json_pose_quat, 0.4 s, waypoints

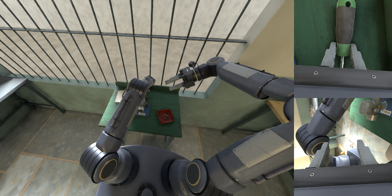R 446 -52 1152, -16 84 -51, 18 -49 -85, 55. L 649 161 796, 8 37 -93, 98 -22 0, 26. Base. Head 9 52. Camera 47 11 1534, 61 10 -79, 15 -99 0
{"right": {"position": [0.446, -0.052, 1.152], "rotation": [0.492, -0.862, -0.121, 0.024], "gripper": 0.055}, "left": {"position": [0.649, 0.161, 0.796], "rotation": [0.120, -0.766, -0.614, -0.148], "gripper": 0.026}, "base": [0.000, 0.000, 0.000], "head": [0.155, 0.907]}

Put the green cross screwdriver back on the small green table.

{"right": {"position": [0.447, -0.052, 1.152]}, "left": {"position": [0.650, 0.160, 0.794], "rotation": [0.120, -0.766, -0.614, -0.149], "gripper": 0.050}}
